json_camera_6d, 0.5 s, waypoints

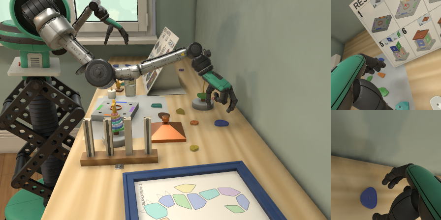R 196 -13 1033, -1 92 39, 90 18 -40, 58, tips 15 10 124, 24 83 126, 6 83 125, -10 40 66, -21 39 60. L -273 -376 1574, -5 92 38, -94 9 -34, 96, tips 15 12 123, 21 -106 124, 4 -106 125, -13 -107 122, -28 -104 102. Base. Camera 1268, 0 -92 -40
{"right": {"position": [0.196, -0.013, 1.033], "rotation": [0.438, -0.346, 0.830, 0.899, 0.183, -0.398], "gripper": 0.058, "thumb": [0.015, 0.010, 0.124], "index": [0.024, 0.083, 0.126], "middle": [0.006, 0.083, 0.125], "ring": [-0.010, 0.040, 0.066], "little": [-0.021, 0.039, 0.060]}, "left": {"position": [-0.273, -0.376, 1.574], "rotation": [0.346, 0.373, -0.861, -0.937, 0.089, -0.338], "gripper": 0.096, "thumb": [0.015, 0.012, 0.123], "index": [0.021, -0.106, 0.124], "middle": [0.004, -0.106, 0.125], "ring": [-0.013, -0.107, 0.122], "little": [-0.028, -0.104, 0.102]}, "base": [0.000, 0.000, 0.000]}

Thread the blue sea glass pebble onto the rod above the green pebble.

{"right": {"position": [0.214, 0.034, 1.056], "rotation": [0.486, -0.343, 0.804, 0.874, 0.199, -0.443], "gripper": 0.058, "thumb": [0.015, 0.010, 0.124], "index": [0.024, 0.083, 0.126], "middle": [0.006, 0.084, 0.125], "ring": [-0.010, 0.040, 0.066], "little": [-0.021, 0.039, 0.059]}, "left": {"position": [-0.273, -0.376, 1.574], "rotation": [0.346, 0.374, -0.861, -0.937, 0.089, -0.338], "gripper": 0.096, "thumb": [0.015, 0.012, 0.123], "index": [0.021, -0.106, 0.124], "middle": [0.004, -0.106, 0.125], "ring": [-0.013, -0.107, 0.122], "little": [-0.028, -0.104, 0.102]}, "base": [0.000, 0.000, 0.000]}
